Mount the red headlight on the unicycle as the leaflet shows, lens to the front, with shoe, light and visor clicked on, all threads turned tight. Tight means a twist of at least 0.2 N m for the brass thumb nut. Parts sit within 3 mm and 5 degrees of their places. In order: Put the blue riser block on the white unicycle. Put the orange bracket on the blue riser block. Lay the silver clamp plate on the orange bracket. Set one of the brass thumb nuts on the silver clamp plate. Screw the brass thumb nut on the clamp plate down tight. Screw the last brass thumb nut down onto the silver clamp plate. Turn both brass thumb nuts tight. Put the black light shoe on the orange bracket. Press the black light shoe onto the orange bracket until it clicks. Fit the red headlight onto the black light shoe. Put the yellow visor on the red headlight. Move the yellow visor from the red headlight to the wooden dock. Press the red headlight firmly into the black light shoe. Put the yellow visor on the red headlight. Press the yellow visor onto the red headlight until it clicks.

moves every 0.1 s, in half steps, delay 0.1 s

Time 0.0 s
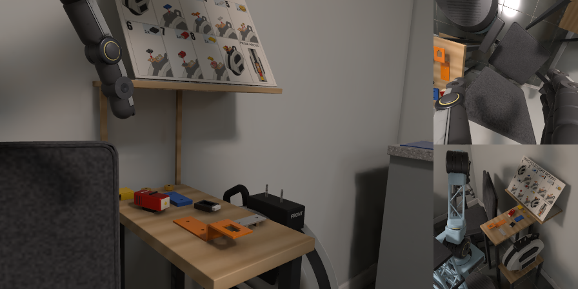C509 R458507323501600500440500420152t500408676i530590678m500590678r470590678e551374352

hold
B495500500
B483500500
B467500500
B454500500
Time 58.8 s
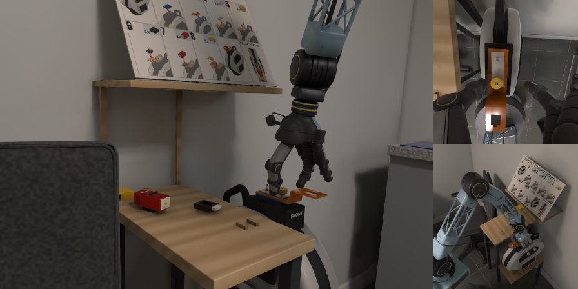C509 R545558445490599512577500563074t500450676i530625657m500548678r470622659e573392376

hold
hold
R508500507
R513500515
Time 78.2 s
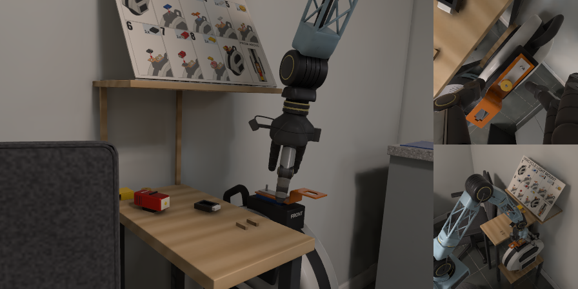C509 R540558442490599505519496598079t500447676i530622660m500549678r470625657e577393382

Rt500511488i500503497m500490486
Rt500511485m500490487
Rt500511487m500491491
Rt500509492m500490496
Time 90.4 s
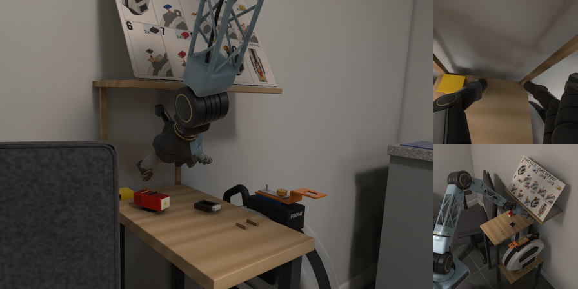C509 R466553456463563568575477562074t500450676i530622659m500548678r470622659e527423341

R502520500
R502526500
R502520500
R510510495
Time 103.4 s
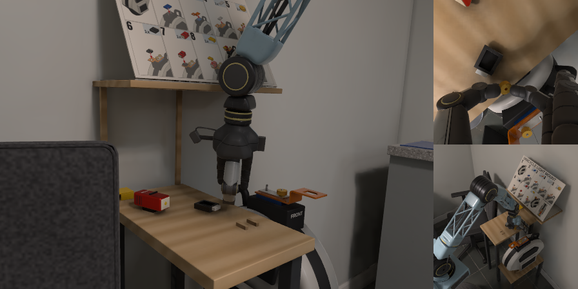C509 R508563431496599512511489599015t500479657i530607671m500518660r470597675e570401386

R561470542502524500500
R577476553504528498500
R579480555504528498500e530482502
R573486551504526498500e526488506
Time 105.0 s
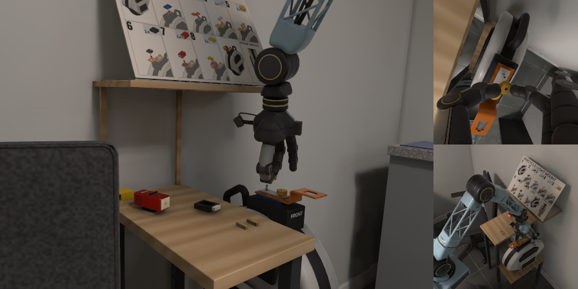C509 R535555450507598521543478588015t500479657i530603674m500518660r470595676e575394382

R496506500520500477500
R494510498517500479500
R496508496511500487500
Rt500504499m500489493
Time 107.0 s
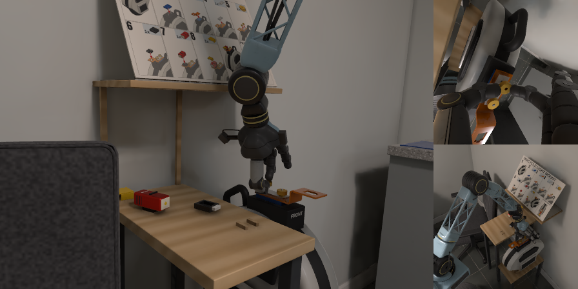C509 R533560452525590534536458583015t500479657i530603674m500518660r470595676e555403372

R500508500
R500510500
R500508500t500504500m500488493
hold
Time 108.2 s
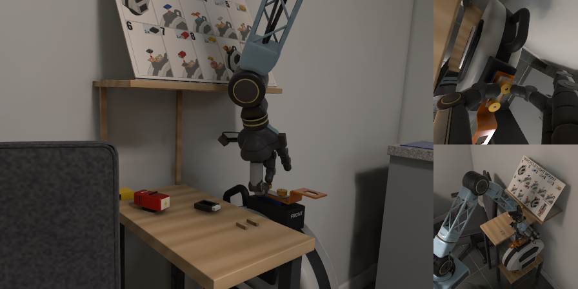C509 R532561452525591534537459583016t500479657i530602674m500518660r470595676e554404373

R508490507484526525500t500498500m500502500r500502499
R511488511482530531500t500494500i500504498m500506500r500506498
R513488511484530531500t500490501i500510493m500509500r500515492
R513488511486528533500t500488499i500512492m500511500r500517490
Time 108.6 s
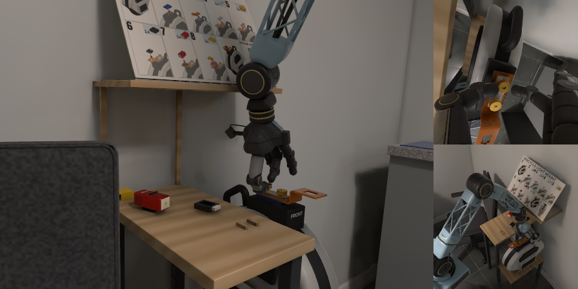C509 R533560453515596523555472579024t500474659i530604673m500521660r470597675e565401381

R513486511488528533500t500487500i500516488m500511501r500516490
R517492511490526533500t500489506i500514489m500511506r500513491
R515496509490522529500t500492510i500507494m500511511r500510492
R517496511495514518500t500493514i500505496m500507512r500507494
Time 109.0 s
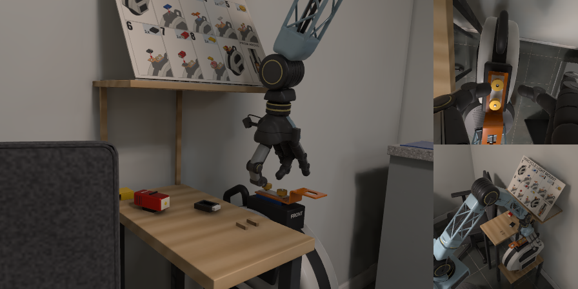C509 R536559455497599514573492568051t500460660i530617664m500534662r470617663e580397391

R517496517t500494512i500508493m500509512r500505496
R505500522t500497507e521508519
R498506534t500501503i500504496e512516525
R503506538t500505500e507516522
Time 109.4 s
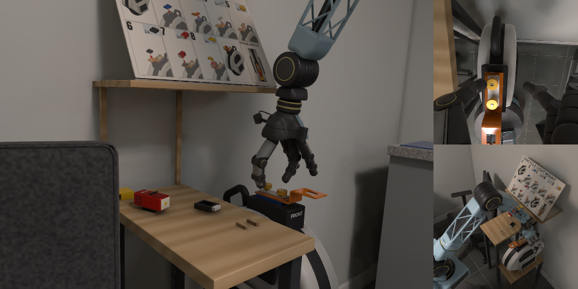C509 R537557457490599512577500564075t500448675i530624658m500547677r470625657e589396395

R512502533500500500500t500510498i500501499e507510516
R526500526t500510497
R537500518t500510498i500505496
R542500499i500503497
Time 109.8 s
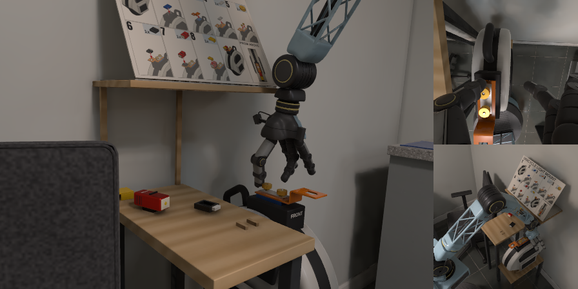C509 R539558464490599512578500563075t500449675i530622659m500548678r470625657e591399399

R537500484t500503500i500501499
R528502474t500499501
R516500467t500496502
R502500464t500495502
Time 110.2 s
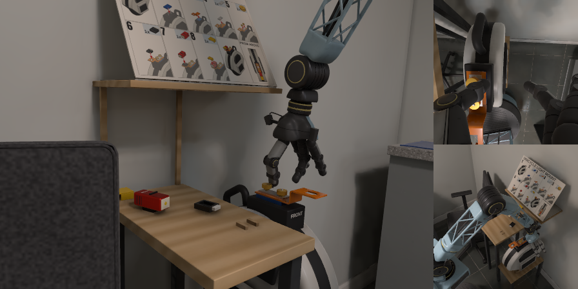C509 R546558462490599512577500563068t500456674i530625657m500548678r470625657e595396399

R488500465t500494501
R474500474t500492501
R465500488t500491501
R460500503t500490501
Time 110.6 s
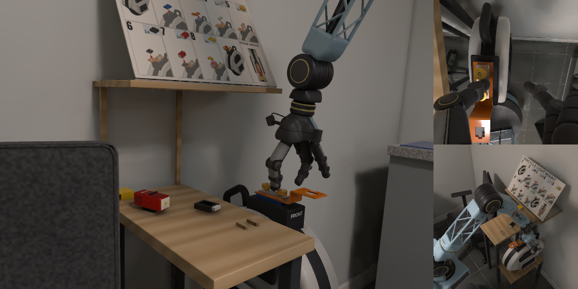C509 R545558456490599512577500563069t500455675i530625657m500548678r470625657e593394395

R459498519t500490501
R468498534
R482500537
R496500536t500502500
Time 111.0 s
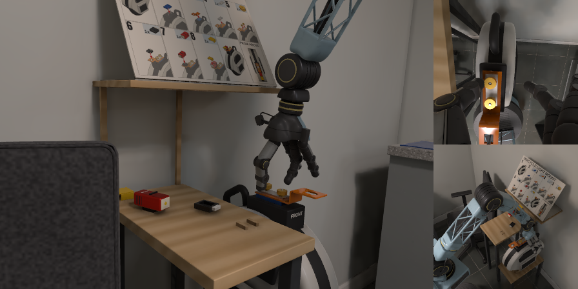C509 R538558458490599512577500564080t500444676i530625657m500548678r470625657e589397396

R508500535t500505500
R522500526t500506499
R535500516t500507499
R540500499t500508499
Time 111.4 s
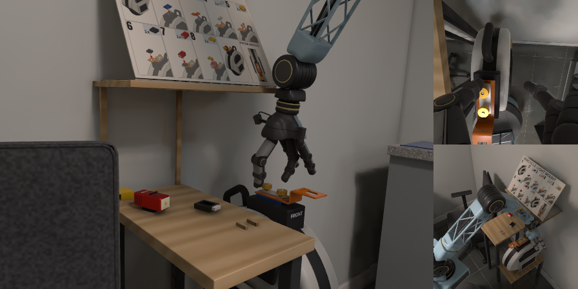C509 R539558464490599512577500563081t500443676i530625657m500548678r470625657e590399399

R541502483t500509499e526488500
R532502466e520486493
R519502461e511484487
R501500462
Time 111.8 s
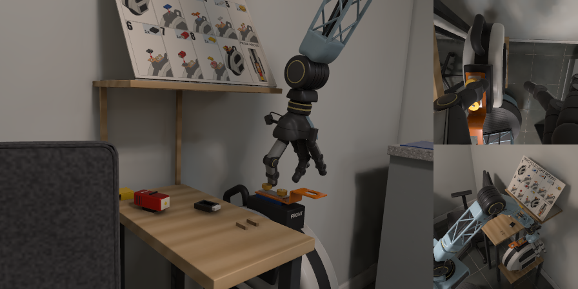C509 R546558462490599512578500562070t500454675i530625657m500548678r470625657e595397399

R486500465t500497501
R474500474t500494501
R467500486t500493501
R462500503t500491501
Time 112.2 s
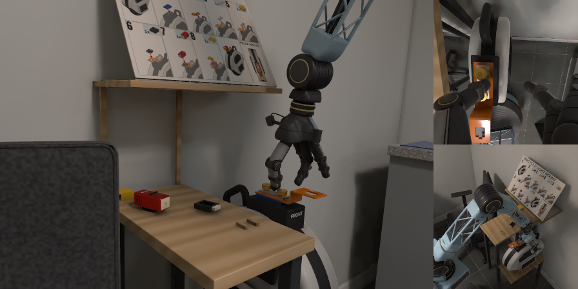C509 R545558456490599512577500563067t500457675i530625657m500548678r470625657e593394395

R459498519t500490502
R464498536t500492501
R481502541
R497500538t500501500
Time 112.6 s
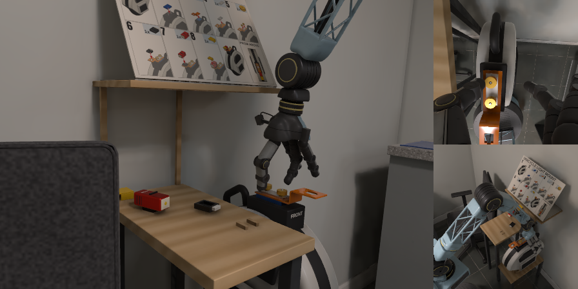C509 R538558457490599511577500564079t500445676i530625657m500548678r470625657e589396396

R510500535t500504500
R522500526t500506500
R535500516t500507500
R542500501t500509500
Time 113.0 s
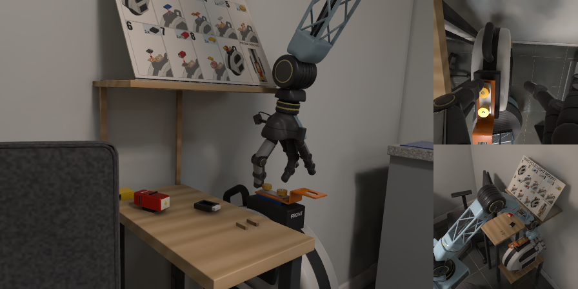C509 R539558464490599512577500564081t500443676i530625657m500548678r470625657e590399399

R543502485t500510500
R534504466t500507500
R519502459
R501500462t500499500
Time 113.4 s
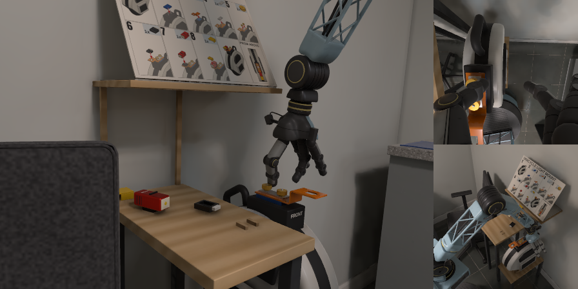C509 R546558462490599512578501562070t500454676i530625657m500548678r470625657e594396398

R486500465t500497500
R476500474t500494500
R467500488t500493500e484504495
R462500505t500491500e486510503
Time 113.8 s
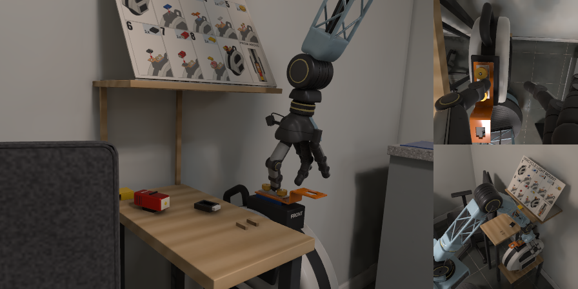C509 R545558455490599512577500563067t500457676i530625657m500548678r470625657e592394395

R463498518t500491500
R473498520t500494500
R491502511
hold
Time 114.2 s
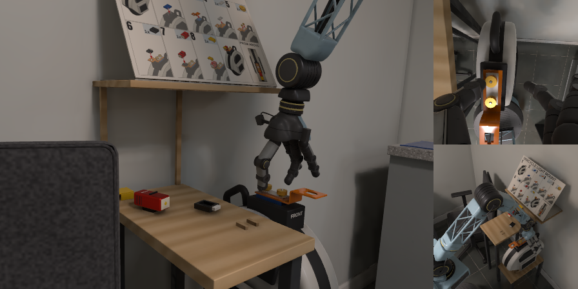C509 R539558456490599511577500564077t500447676i530625657m500548678r470625657e590396395

Rt500502500
R498500504t500503500
R495500516t500504500
R492500530t500505500
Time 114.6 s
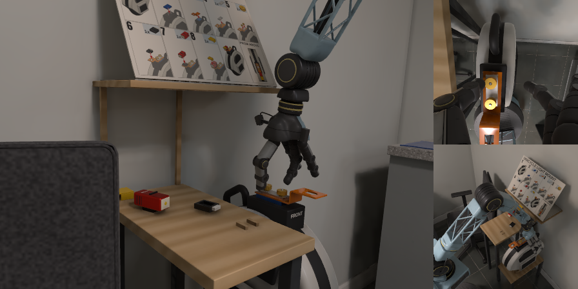C509 R539558457490599512577500564079t500446675i530625657m500548678r470625657e590396396

R498502536t500506500
R510500535t500507501
R524500526
R537500516t500508500
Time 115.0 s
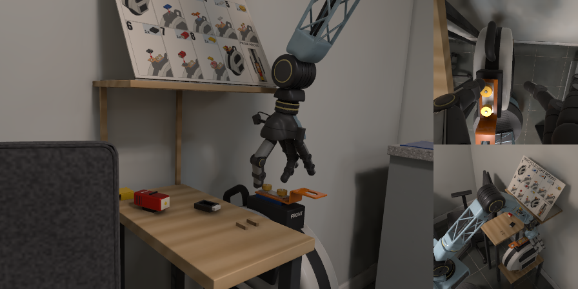C509 R538558463490599512577500564078t500446676i530625657m500548678r470625657e590398398

R542502501t500508500
R541504485
R532504468t500503500
R516500465t500499500
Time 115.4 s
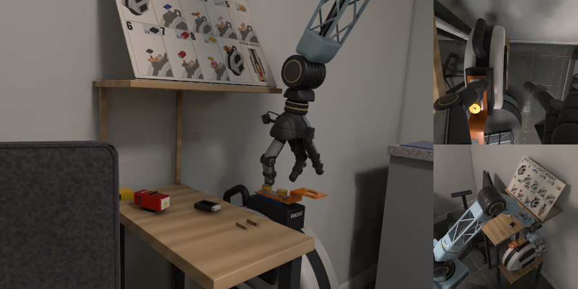C509 R545558464490599512578501563070t500454676i530625657m500548678r470625657e594397399

R500500464t500497500
R486500467t500495500
R474500472t500493500
R467500486t500491500
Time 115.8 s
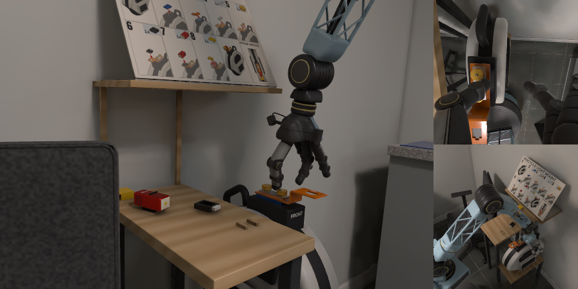C509 R546558457490599512577500563067t500457676i530625657m500548678r470625657e594395396

R462500503t500490500
R461500519t500490501
R468500534
R482502537
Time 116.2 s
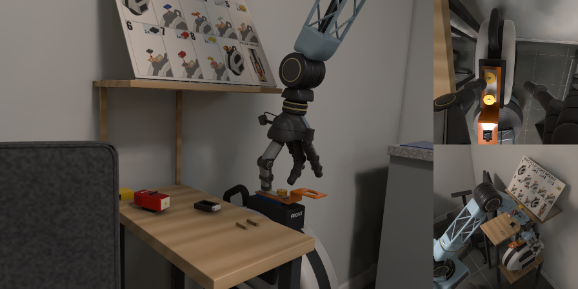C509 R540558456490599512577500564077t500447676i530625657m500548678r470625657e590396395

R498502536t500501500e505514520
R510500533t500503500
R522500526t500505500
R533500516t500507500
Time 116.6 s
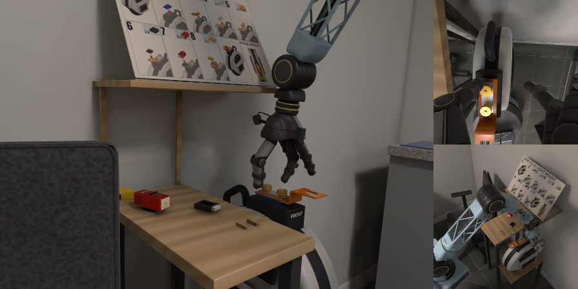C509 R538558463490599511577500564081t500443676i530625657m500548678r470625657e590399398

R540502501t500508500
R543502485t500509500
R534504466t500507500
R519504457t500503500
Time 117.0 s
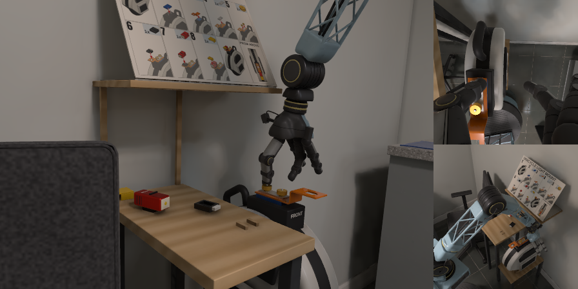C509 R544558465489599512579501562073t500451676i530625657m500548678r470625657e594397399

R501502462t500499500
R488502465t500497500
R476500474t500494500
R467500486t500493500
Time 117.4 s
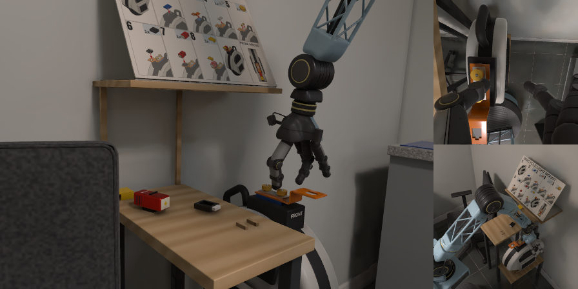C509 R546558457490599512578500563068t500456675i530625657m500548678r470625657e594395396

R462500503t500492501
R457500513500498500500t500489501
R455498511502488500500t500487502
R458502505502478500500t500486502
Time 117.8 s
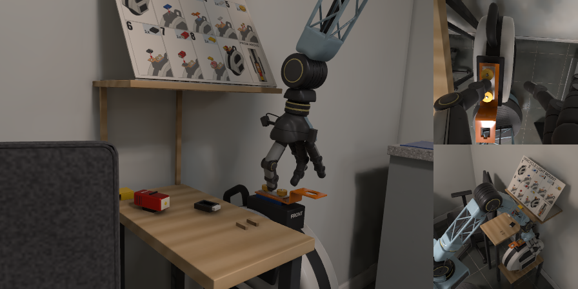C509 R542558455491599510576500565067t500457674i530625657m500548678r470625657e591395395

R473508490500470496500t500491501
R483500487500466498500t500501500m500498499e511504513
R483498489500466498500t500508495m500495493e515504515
R486500493500466498500t500511492m500492488e515506515
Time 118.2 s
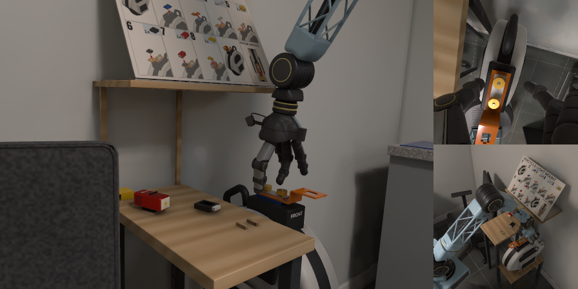C509 R535558454490599509561499579079t500445676i530625657m500547678r470625657e590397397

R487500491500464498500t500511489m500491485e513506513
R492500493500464498500t500510487m500491489e515506515
R496500498500464496500t500510489m500491494e517506517
R500500500500464496500t500509493m500490498
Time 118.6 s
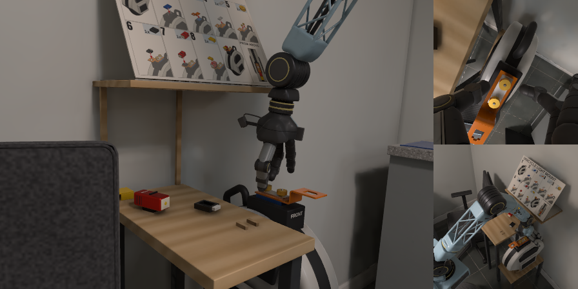C509 R532558452489599507539498592052t500459665i530625657m500535662r470625657e593398400

R500500500500466498500t500506496m500494499
R500500500502470498500t500504499m500496500
R500500500502480498500t500503501m500498500
R498500498500492500500t500504501
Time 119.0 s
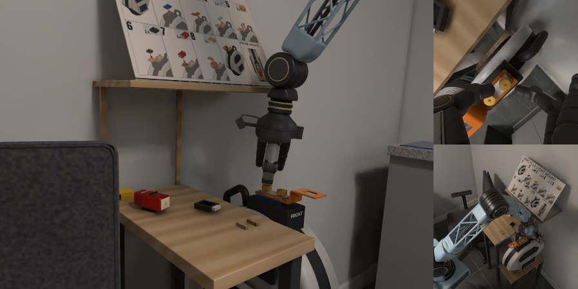C509 R532558453490599505515497599034t500469657i530625657m500526660r470625657e596400403

Rt500493504m500498499
Rt500503501m500499500
R500502500
R502512500m500501500
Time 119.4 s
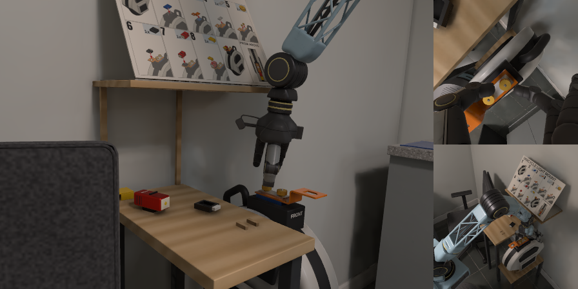C509 R532558452490599504512497599033t500468659i530625657m500525660r470625657e597400403

R502522502
R500524500t500501499
R500522500
R500516500
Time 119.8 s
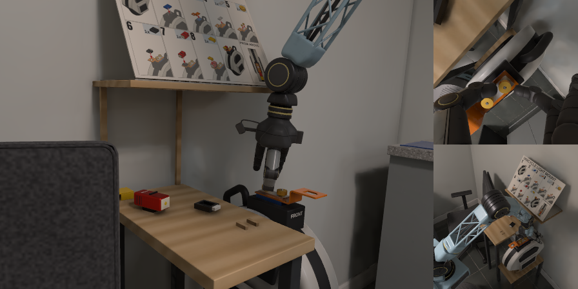C509 R532562453490599504512497599029t500473658i530625657m500525660r470625657e595402405

R500510500t500501500m500498500
Rt500504500m500495500
hold
Rm500495500
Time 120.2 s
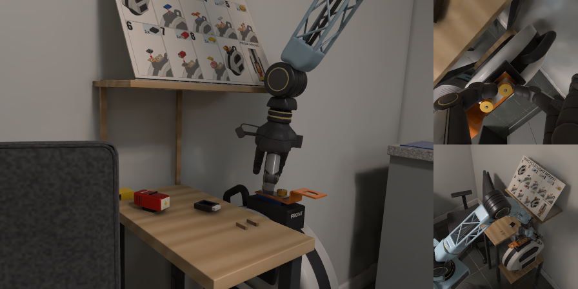C509 R532564452490599504512497599026t500474657i530625657m500523660r470625657e595403406

Rt500498501m500495500
Rt500501500i500499501m500495498r500499501
Rt500507497i500496504m500487493r500494505
Rt500513493i500493506m500479487r500493506
R500502500500504500500t500514493i500491507m500477486r500492506
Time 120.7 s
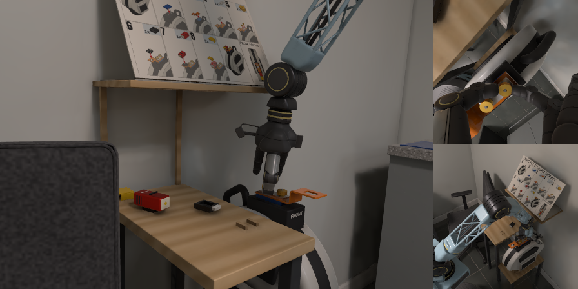C509 R532564452490599504512497599019t500476657i530624658m500519660r470623659e595403406

R500500500500528500500t500515493i500491507m500476486r500492506
R500500500500554500500i500494504r500492506
R500500498502568500500i500497502r500492505
R500500498502572500500r500492505e449490461
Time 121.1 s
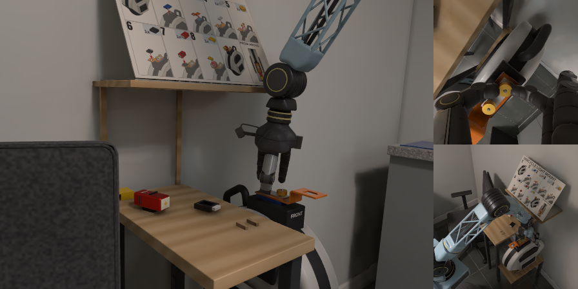C509 R532564452491599506530497595016t500478656i530609670m500518659r470613666e591402403

R500500498500572500500r500492505
R500500498500572500500r500492505
R498500500500572500500i500502498r500492504
R498500500500574500500
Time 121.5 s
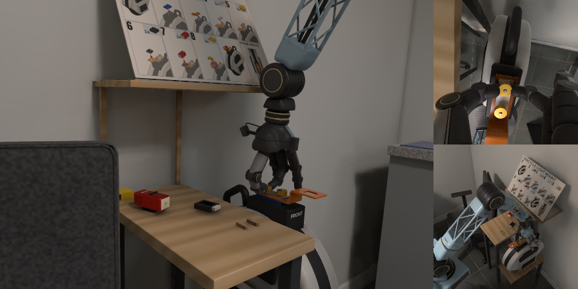C509 R532564452495599509573497569016t500478656i530605672m500518659r470603673e581401396

R498500498500574500500r500496502
R498500498500574498500r500496501
R498500498500572498500
R498500498500568500500e460512471
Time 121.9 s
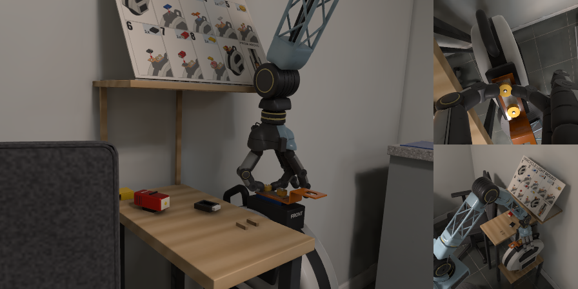C509 R532564452501599511597497524016t500478656i530602674m500518659r470596676e570402388

R498500498500544500500
hold
hold
hold
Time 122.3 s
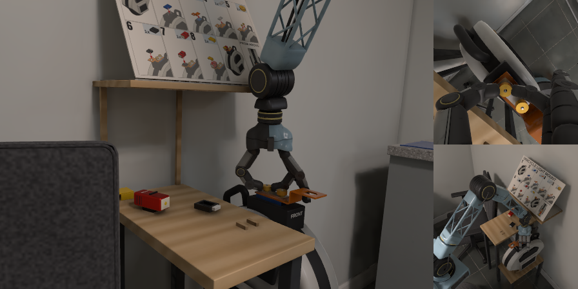C509 R532564452504599510600497492017t500478656i530602674m500518659r470594676e565403384

Rt500510495i500504497m500482491
Rt500503499i500502499m500494498
Rt500499500i500501500m500499500
R500500498500500500500m500499500
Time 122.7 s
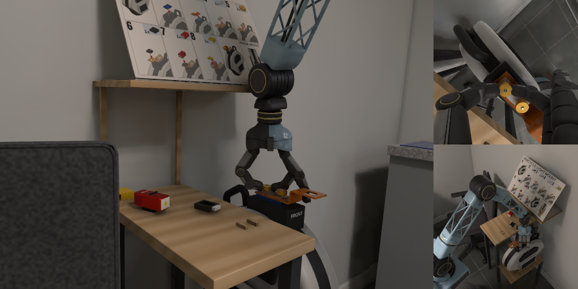C509 R532564452504599510600497492018t500478657i530601675m500519660r470594676e564403384

Rt500499500m500500499
hold
Rt500497500i500504497m500504500r500506498
Rt500495500i500504498m500505500
Ri500502499m500505500r500504498
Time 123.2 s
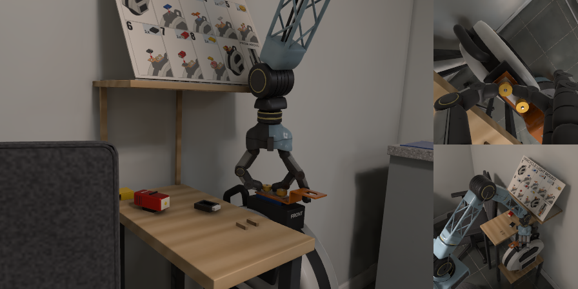C509 R532564452504599510600497492022t500476657i530602674m500521659r470596675e565403384

Rt500499500i500499501m500504500
R500500502500492500500i500501500
R500496502500462500500
R502494502500430500500t500501500
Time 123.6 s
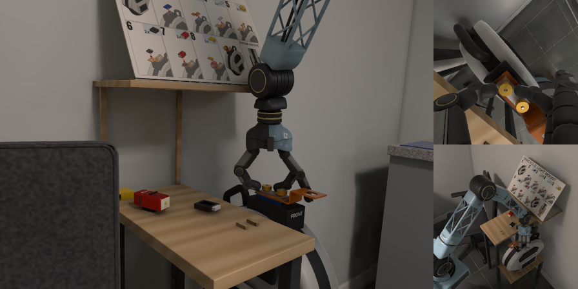C509 R532564452504599510600496494030t500473656i530605672m500526659r470599674e565403384

R504494502500408500500i500505496m500499500r500506497
R502498500500400500500t500500501i500512491m500499501r500515491e571488551
R500498502500396500500i500509493r500518489
R502498502500396500500i500516488r500516489
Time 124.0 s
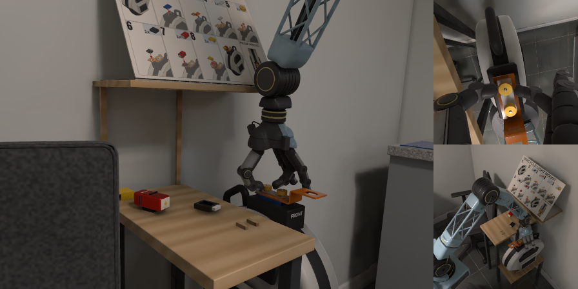C509 R532564452498599511586496550029t500473657i530606671m500526659r470606670e575401391

R502500502500396500500r500510492
R500502500498398502500i500510492r500506495
R502504502498420502500i500505495r500504497e569518555
R502506502498460502500i500504496
